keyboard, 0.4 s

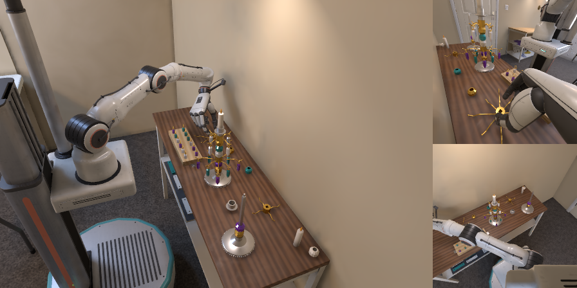R 4 875 1285, 39 88 -26, -55 -1 -84, 26, tips 21 33 176, 22 100 178, 9 62 105, -14 57 94, -30 56 85. Base. Camera 945, 2 60 80, 100 -3 0

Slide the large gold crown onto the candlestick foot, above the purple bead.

> d1 f2 w3
